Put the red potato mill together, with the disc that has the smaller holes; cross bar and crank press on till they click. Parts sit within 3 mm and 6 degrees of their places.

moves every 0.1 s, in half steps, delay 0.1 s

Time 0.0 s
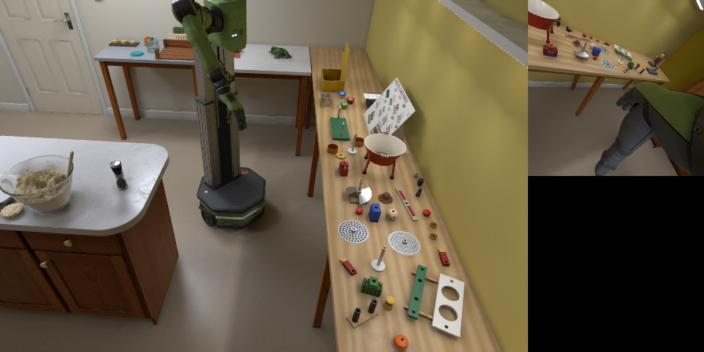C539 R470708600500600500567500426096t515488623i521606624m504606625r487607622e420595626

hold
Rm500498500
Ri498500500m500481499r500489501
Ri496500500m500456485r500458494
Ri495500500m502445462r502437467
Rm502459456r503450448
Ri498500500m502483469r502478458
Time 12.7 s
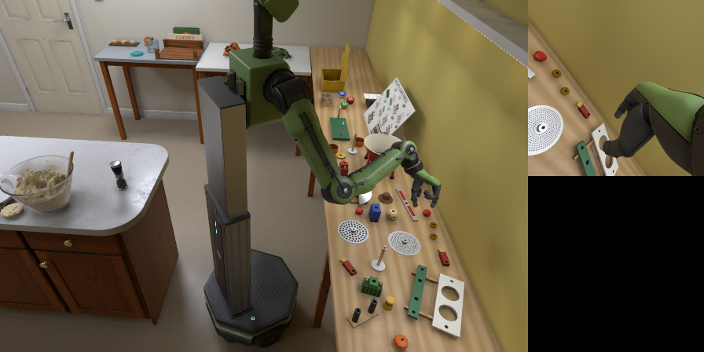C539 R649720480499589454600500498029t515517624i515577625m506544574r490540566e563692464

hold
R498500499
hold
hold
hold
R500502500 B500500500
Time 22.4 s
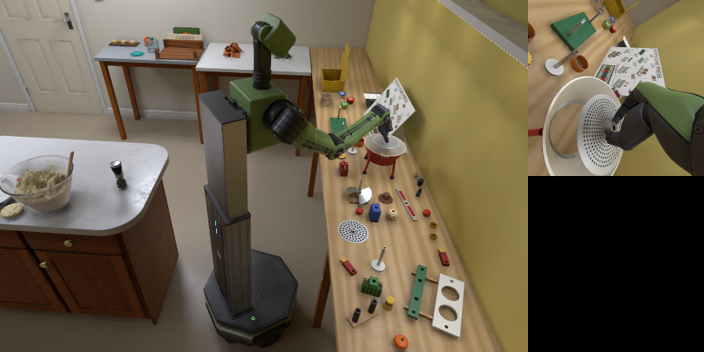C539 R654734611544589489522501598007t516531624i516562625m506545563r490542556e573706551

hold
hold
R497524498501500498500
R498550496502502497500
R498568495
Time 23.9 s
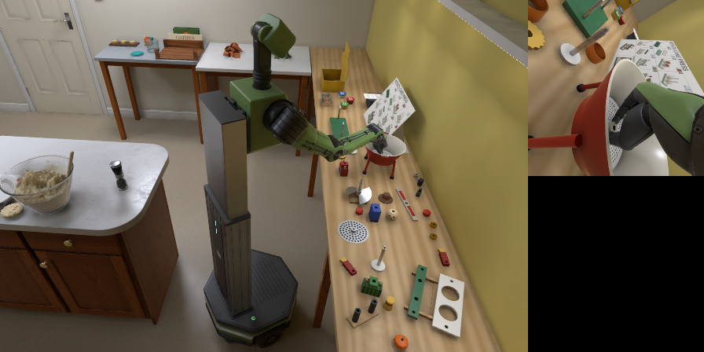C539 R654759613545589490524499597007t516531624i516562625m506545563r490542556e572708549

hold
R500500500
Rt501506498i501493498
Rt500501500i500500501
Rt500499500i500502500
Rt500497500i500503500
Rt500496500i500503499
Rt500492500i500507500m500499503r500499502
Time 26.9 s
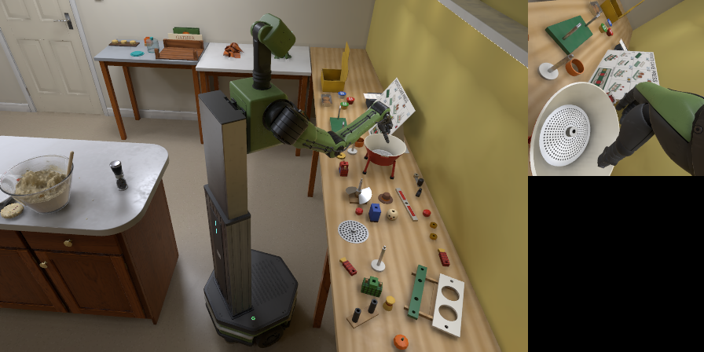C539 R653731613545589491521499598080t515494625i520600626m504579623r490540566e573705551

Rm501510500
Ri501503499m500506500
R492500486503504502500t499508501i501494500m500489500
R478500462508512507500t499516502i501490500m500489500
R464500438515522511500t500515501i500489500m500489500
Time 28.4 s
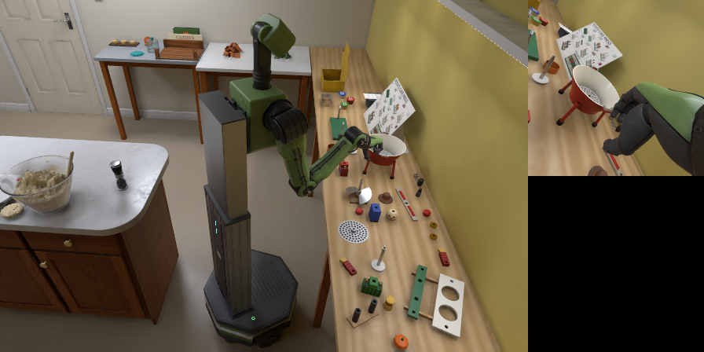C539 R624731568530595510574470560038t515519625i524573626m506572625r490540566e541736522

R464552434496524532500i500501500m500501500r500500501
R481558452487518536500r500500501
R492556473484510537500i500501500
R499540490487506527500
R499518497492502514500
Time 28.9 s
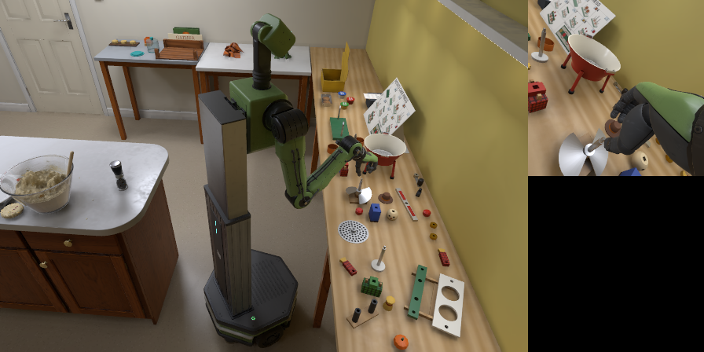C539 R615743553506600503590493544036t515522624i524572625m506572625r490540566e539739510

hold
hold
hold
R500520500t500506500i500495500m500496500
R500538500
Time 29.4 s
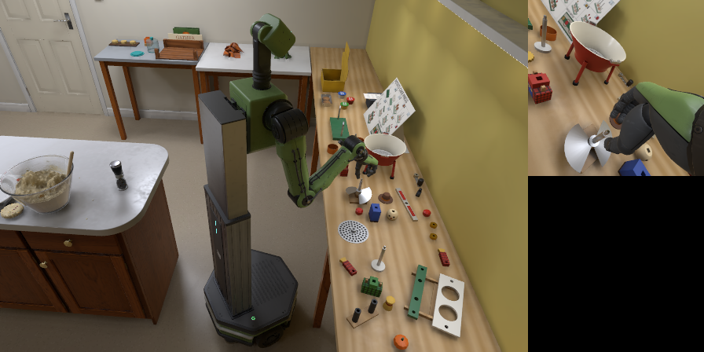C539 R614746552500600500590500543036t515522624i524572625m506572625r490540566e541738510

R498544499i500495500m500496500
R498538499t500505500i500495500m500496500
R497536501t500504500i500495500m500496500
R499534502t500504500i500495500m500496500
R501522503500500500500t500504500i500495500m500496500
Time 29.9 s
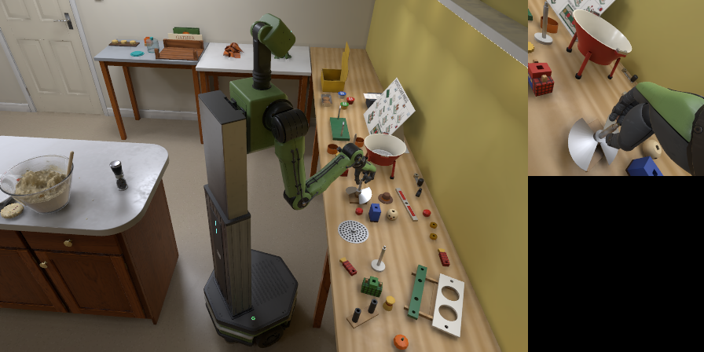C539 R614756552500600500590500543020t515530625i524564625m506566625r490540566e536739508

R500508500t500505500i500495500m500496500
Rt500505500i500495500m500496500
Rt500505500i500495500m500496500
Rt500505500i500495500m500496500
Rt500500499i500497500m500496500
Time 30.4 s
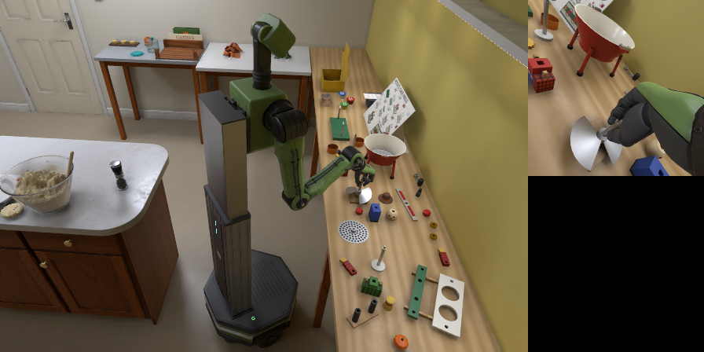C539 R614758552500600500590500543008t515536625i524557626m506559625r490540566e535739507

Ri500500499m500495500
Rt500500499m500495500
Rt500504499i499497499m500500499
Rt500509498i499495499m500500499r500500498
Rt500507499i499496500m500501499r500500497
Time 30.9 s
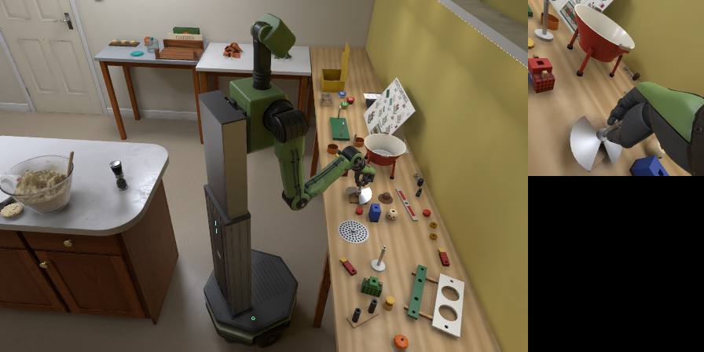C539 R614758552500600500590500543006t515535624i524556625m506555626r490540566e535739507

Rm500499499r500500497
Ri499496499m500497499r500500497
Rt501506498i499495498r500500497
Rr500500497
hold
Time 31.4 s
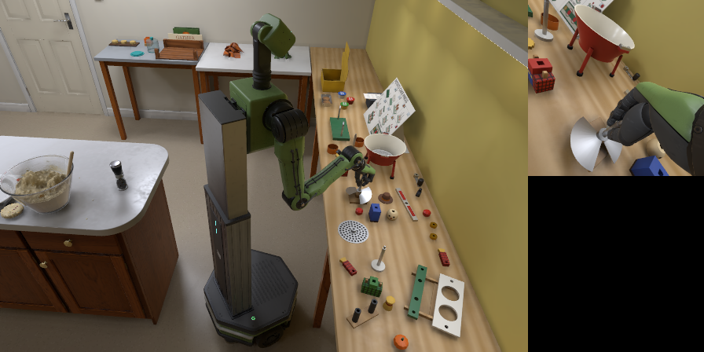C539 R614758552500600500590500543004t515536625i524554626m506556625r490540562e535739507

Rr500501498
R500494500t501507498
R500466500
R502434501r500501499
R504408505t502508498
R507396511500498500500m500497498r500501498
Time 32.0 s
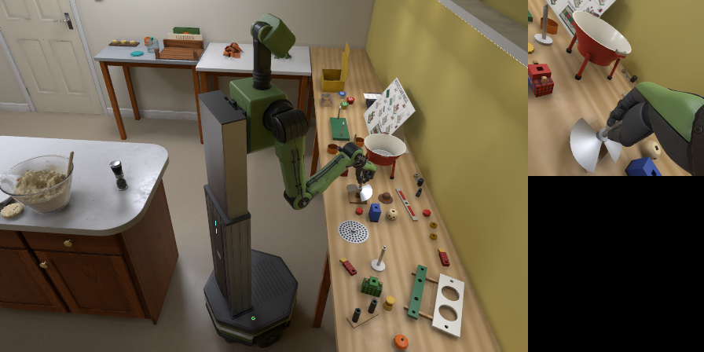C539 R614752552500600500590500543004t515536624i524554626m506556625r490542559e538739509

R518394524500494500500t502509497i499495498
R533400539500490500500
R550410558499488502500r500500499
R562424574499484502500
R568442587500482500500
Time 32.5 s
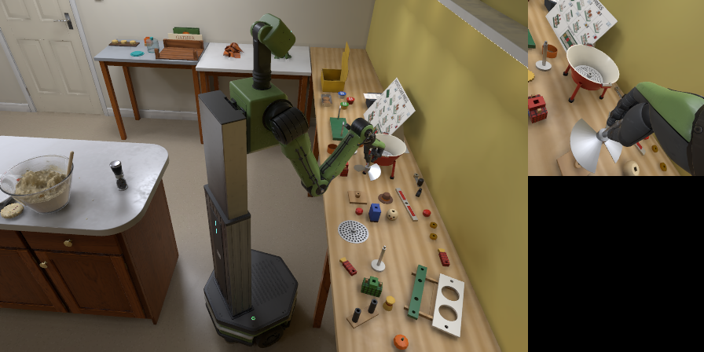C539 R621726560500600500587500549003t515537624i525554625m506556625r490543557e557731523

R569460594501482498500
R567482597501482498500
R565498601501482498500
R560506601501484498500
R557508599501488498500
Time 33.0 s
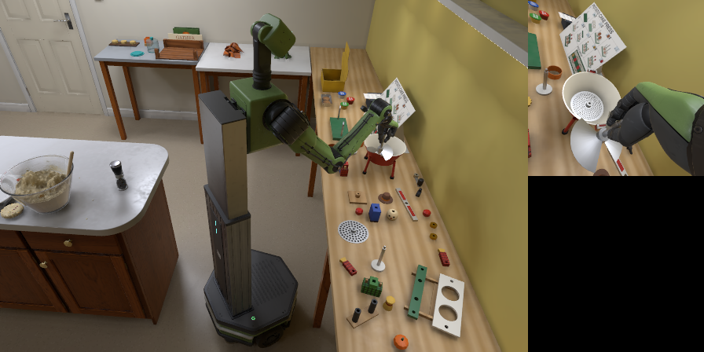C539 R639718584500600499578501562003t515537624i525554625m506556625r490543556e572714540

R550510595503490499500
R546510590501492498500
R540508580501494498500
R532506566501496498500
R517504539
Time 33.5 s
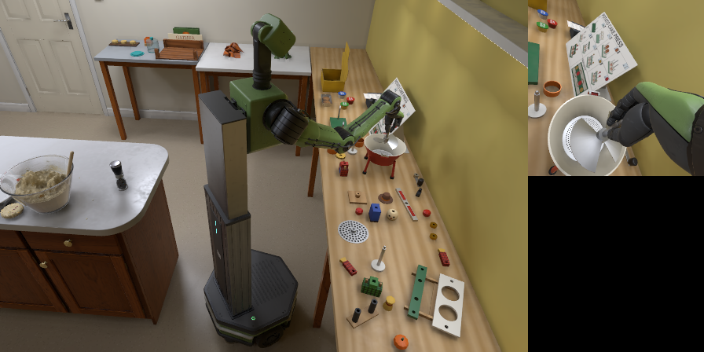C539 R652719608499600499572501570003t515537624i525554625m506556625r490543556e581696550

R506502515
Rt502507498i498494498r500501499
hold
R500506500501500498500
R502528501504502498500
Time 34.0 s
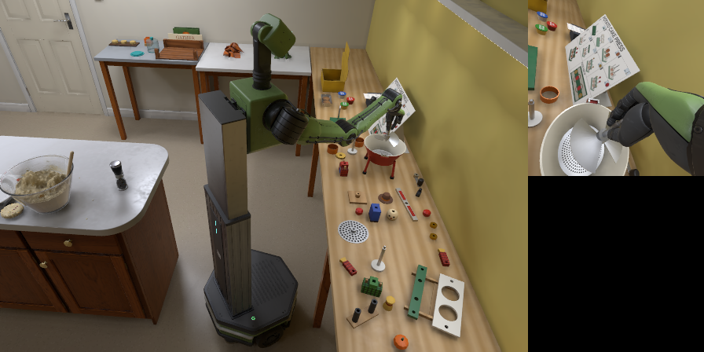C539 R654720612500600500571500570003t515537624i524554626m506556625r490543556e582691552

R500552500506504497500
R499564497505504498500
R499562497503504499500
R501558498
R500552500
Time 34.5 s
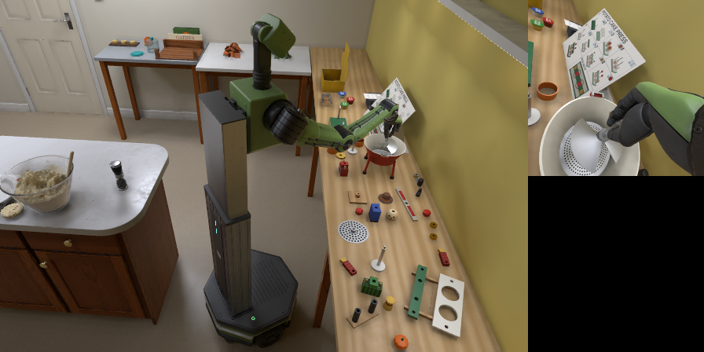C539 R654732612501600503573497568003t515537624i524554626m506556625r490544555e580698551

R500530500
hold
R500498500
hold
hold
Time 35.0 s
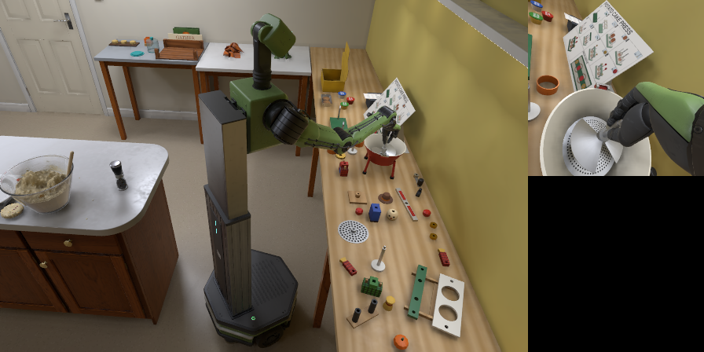C539 R654739612501600503573497568003t515537624i524554626m506556625r490544555e579699550

R497500501502502501500
R496504500502504501500
R496508500
R498512499
R500514500
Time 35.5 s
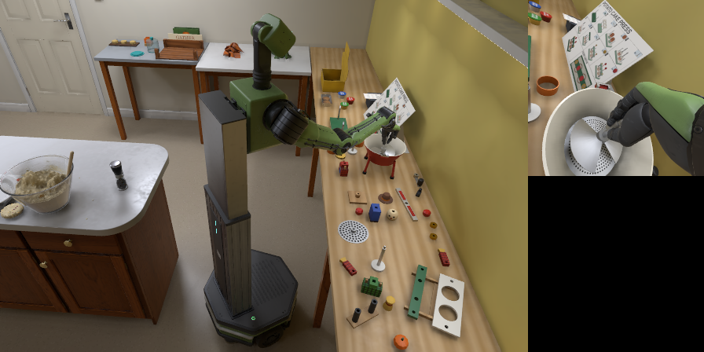C539 R654740613501600504574497567003t515537624i524554626m506556625r490544555e579700550

R500514500
R500512500
R498512499
R500508500
hold
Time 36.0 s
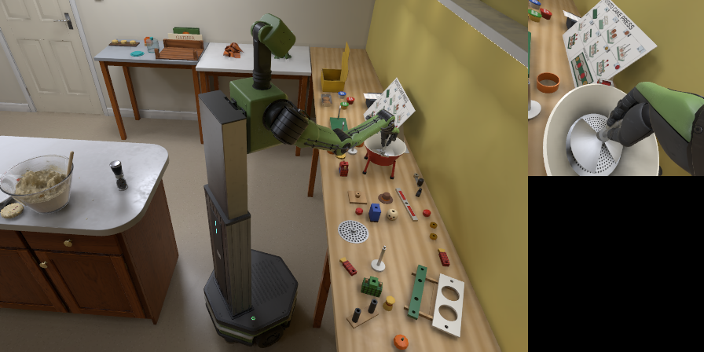C539 R654744612501600504574497567003t515537624i524554626m506556625r490544555e578701549

hold
Rm500498500
Rt502502500i500502501m500501501r500499501
Rt501485503i502519504m500511503r500493511
Rt500471503i499539502m500532503r499502544
